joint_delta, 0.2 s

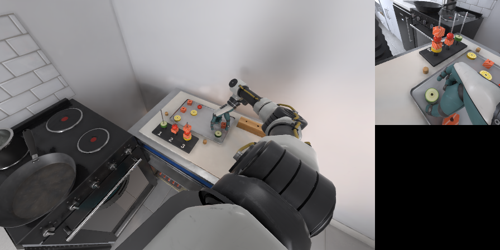R joints 4 63 63 108 -93 -62, 283 -517 70, -35 34 -88, 70 71 0, 42, tips 15 7 125, 15 85 126, 7 44 74, -10 40 66, -21 39 59. Torso joints 451. Base. Head -43 50. Camera 46 -59 688, 47 -43 -77, -68 -73 0

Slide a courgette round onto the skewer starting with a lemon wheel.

R502476484477505483496t500503500i500496500m500500500r500500500l501500500 B500500500
